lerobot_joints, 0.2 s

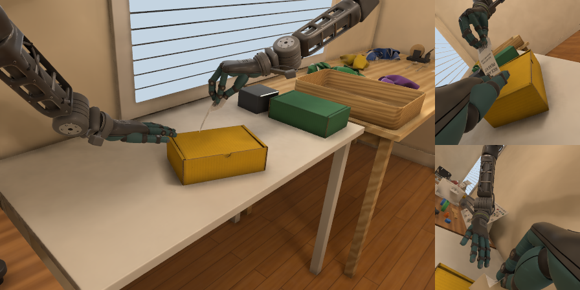R joints -36 49 -53 122 73 16 -73, 128 -35 937, 32 40 -86, 50 69 51, 0, tips 13 44 123, 22 47 125, 4 53 124, -12 48 120. L joints 33 58 -104 94 -30 26 45, 189 175 812, -6 -29 -96, 14 95 -29, 29, tips 55 -104 74, 27 -143 97, 4 -153 102, -18 -145 97. Torso joints 636. Base. Camera -450 680 1271, 56 -69 -46, -77 -64 4
{"right_j1.pos": -35.8, "right_j2.pos": 49.4, "right_j3.pos": -52.7, "right_j4.pos": 121.9, "right_j5.pos": 72.9, "right_j6.pos": 15.5, "right_j7.pos": -73.3, "right_grip.pos": 0, "right_thumb_x.pos": 12.6, "right_thumb_y.pos": 43.7, "right_thumb_z.pos": 123.2, "right_index_x.pos": 22.0, "right_index_y.pos": 47.1, "right_index_z.pos": 124.5, "right_middle_x.pos": 4.3, "right_middle_y.pos": 52.5, "right_middle_z.pos": 124.2, "right_ring_x.pos": -11.8, "right_ring_y.pos": 47.6, "right_ring_z.pos": 120.4, "left_j1.pos": 33.2, "left_j2.pos": 57.7, "left_j3.pos": -104.4, "left_j4.pos": 94.3, "left_j5.pos": -30.1, "left_j6.pos": 26.3, "left_j7.pos": 44.9, "left_grip.pos": 30, "left_thumb_x.pos": 55.3, "left_thumb_y.pos": -104.3, "left_thumb_z.pos": 74.0, "left_index_x.pos": 26.5, "left_index_y.pos": -143.2, "left_index_z.pos": 97.2, "left_middle_x.pos": 4.4, "left_middle_y.pos": -153.5, "left_middle_z.pos": 101.8, "left_ring_x.pos": -17.6, "left_ring_y.pos": -144.9, "left_ring_z.pos": 97.1, "t1.pos": 636.3, "forward.pos": 0.0, "left.pos": 0.0, "turn_left.pos": 0.0}

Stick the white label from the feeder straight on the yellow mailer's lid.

{"right_j1.pos": -33.5, "right_j2.pos": 45.8, "right_j3.pos": -54.1, "right_j4.pos": 119.2, "right_j5.pos": 73.4, "right_j6.pos": 10.1, "right_j7.pos": -75.6, "right_grip.pos": 0, "right_thumb_x.pos": 21.6, "right_thumb_y.pos": 59.7, "right_thumb_z.pos": 116.2, "right_index_x.pos": 20.2, "right_index_y.pos": 39.1, "right_index_z.pos": 121.0, "right_middle_x.pos": 4.6, "right_middle_y.pos": 48.5, "right_middle_z.pos": 122.3, "right_ring_x.pos": -12.1, "right_ring_y.pos": 46.3, "right_ring_z.pos": 119.6, "left_j1.pos": 33.2, "left_j2.pos": 57.6, "left_j3.pos": -104.3, "left_j4.pos": 94.3, "left_j5.pos": -30.1, "left_j6.pos": 26.3, "left_j7.pos": 44.9, "left_grip.pos": 30, "left_thumb_x.pos": 55.2, "left_thumb_y.pos": -104.4, "left_thumb_z.pos": 74.0, "left_index_x.pos": 26.9, "left_index_y.pos": -143.2, "left_index_z.pos": 97.1, "left_middle_x.pos": 4.4, "left_middle_y.pos": -153.6, "left_middle_z.pos": 101.6, "left_ring_x.pos": -18.2, "left_ring_y.pos": -145.0, "left_ring_z.pos": 97.2, "t1.pos": 636.3, "forward.pos": 0.0, "left.pos": 0.0, "turn_left.pos": 0.0}
